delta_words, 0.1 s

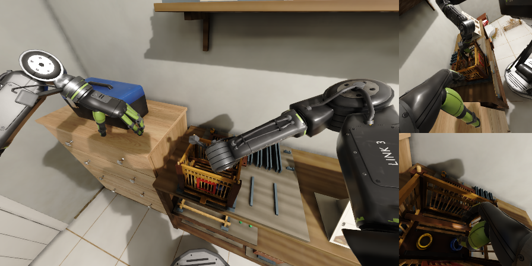R 83 471 318, -11 99 4, 60 3 80, 36, tips 15 21 124, 23 72 125, 6 72 125, -10 40 66, -22 39 60. L -256 292 327, 0 100 0, -100 0 -9, 96, tips 15 12 123, 21 -106 124, 4 -106 125, -13 -107 122, -28 -104 102. Base. Camera 1426, 0 67 74, 100 0 0

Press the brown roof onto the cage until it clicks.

R up 33 open 2t500499500i500501500m500501500r500500500l500500500 L right 0 B500500500
